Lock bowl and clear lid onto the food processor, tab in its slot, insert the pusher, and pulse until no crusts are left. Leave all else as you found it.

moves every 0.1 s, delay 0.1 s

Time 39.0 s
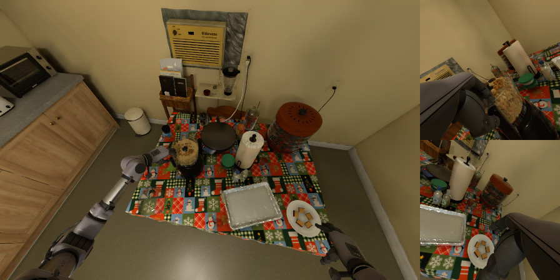C555 R607668248500600500534500594096t515488623i526605624m505606625r484606622l460602603e608605144 L443683347530592527433540438027t515475624i522434626m505432625r488457556l472460551e390641243 E520555

hold
hold
hold
hold
hold
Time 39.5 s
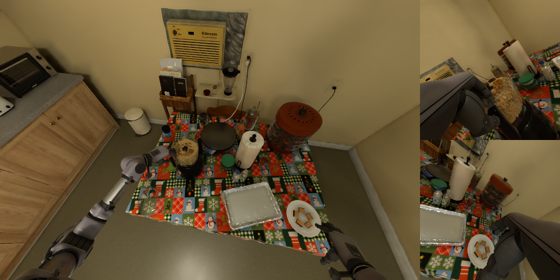C555 R607668248500600500534500594096t515488623i526605624m505606625r484606622l460602603e608605144 L443683347530592527433540438027t515475624i522434626m505432625r488457556l472460551e390641243 E520555

hold
hold
hold
hold
hold
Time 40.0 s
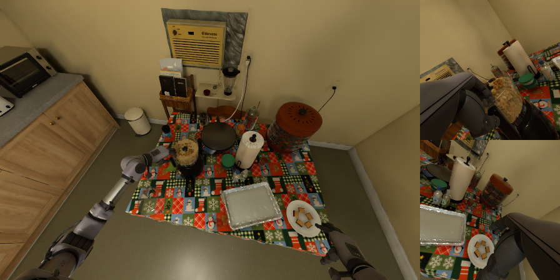C555 R607668248500600500534500594096t515488623i526605624m505606625r484606622l460602603e608605144 L443683347530592527433540438027t515475624i522434626m505432625r488457556l472460551e390641243 E520555

hold
hold
hold
hold
hold
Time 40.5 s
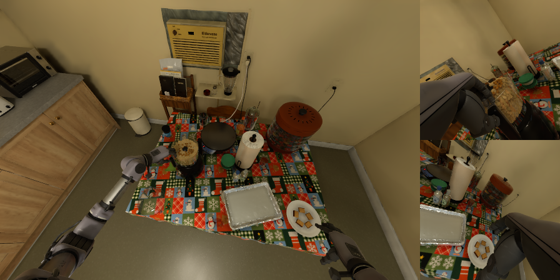C555 R607668248500600500534500594096t515488623i526605624m505606625r484606622l460602603e608605144 L443683347530592527433540438027t515475624i522434626m505432625r488457556l472460551e390641243 E520555

hold
hold
hold
hold
hold
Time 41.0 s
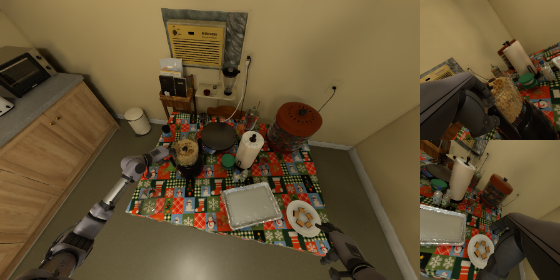C555 R607668248500600500534500594096t515488623i526605624m505606625r484606622l460602603e608605144 L443683347530592527433540438027t515475624i522434626m505432625r488457556l472460551e390641243 E520555

hold
hold
hold
hold
hold
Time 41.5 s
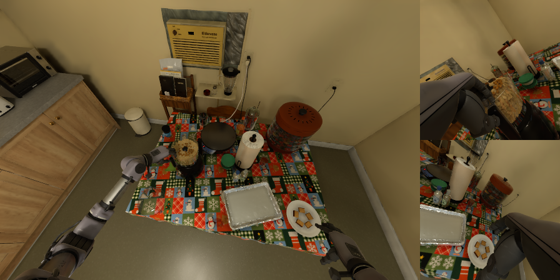C555 R607668248500600500534500594096t515488623i526605624m505606625r484606622l460602603e608605144 L443683347530592527433540438027t515475624i522434626m505432625r488457556l472460551e390641243 E520555

hold
hold
hold
hold
hold
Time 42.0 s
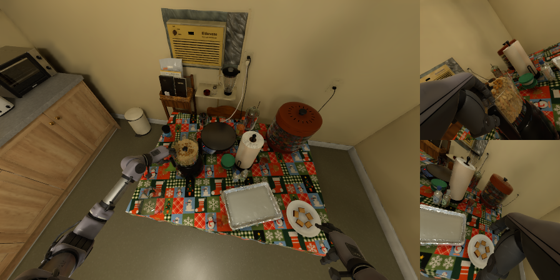C555 R607668248500600500534500594096t515488623i526605624m505606625r484606622l460602603e608605144 L443683347530592527433540438027t515475624i522434626m505432625r488457556l472460551e390641243 E520555

hold
hold
hold
hold
hold
